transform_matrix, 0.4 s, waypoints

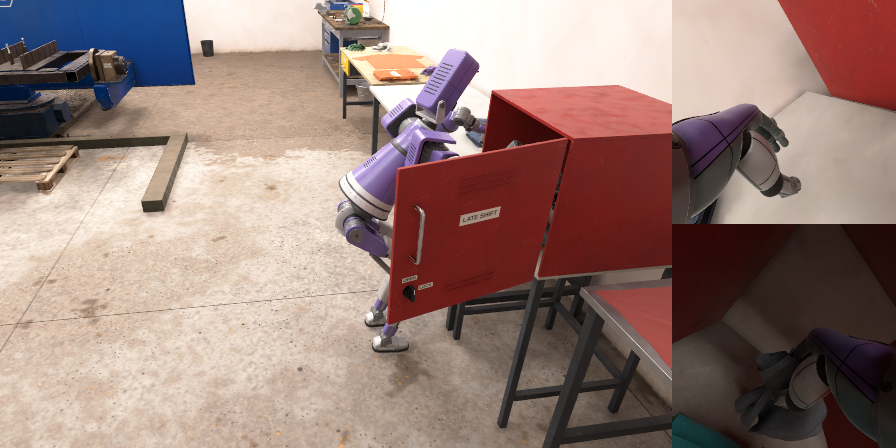R 553 -256 936, 37 -17 -91, 93 0 37, 14, tips 16 31 124, 21 61 125, 3 60 126, -13 57 122. L 519 191 928, 34 -6 -94, -93 14 -34, 47, tips 15 -16 124, 21 -78 125, 4 -78 125, -12 -78 122. Base. Camera -528 -1834 1742, 12 86 -50, 99 -14 0
right matrix: 0.066 0.927 0.368 0.553 0.985 -0.001 -0.172 -0.256 -0.159 0.374 -0.914 0.936; gripper: 0.014; thumb: 0.016 0.031 0.124; index: 0.021 0.061 0.125; middle: 0.003 0.060 0.126; ring: -0.013 0.057 0.122
left matrix: -0.147 -0.929 0.339 0.519 -0.989 0.137 -0.055 0.191 0.005 -0.343 -0.939 0.928; gripper: 0.047; thumb: 0.015 -0.016 0.124; index: 0.021 -0.078 0.125; middle: 0.004 -0.078 0.125; ring: -0.012 -0.078 0.122
base: 0.000 0.000 0.000

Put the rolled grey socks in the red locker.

right matrix: 0.097 0.912 0.399 0.704 0.972 -0.001 -0.234 -0.257 -0.213 0.411 -0.887 0.875; gripper: 0.000; thumb: 0.016 0.042 0.121; index: 0.020 0.054 0.123; middle: 0.004 0.056 0.124; ring: -0.013 0.055 0.121
left matrix: -0.147 -0.929 0.339 0.519 -0.989 0.137 -0.056 0.191 0.005 -0.343 -0.939 0.928; gripper: 0.046; index: 0.021 -0.077 0.125; middle: 0.004 -0.077 0.125
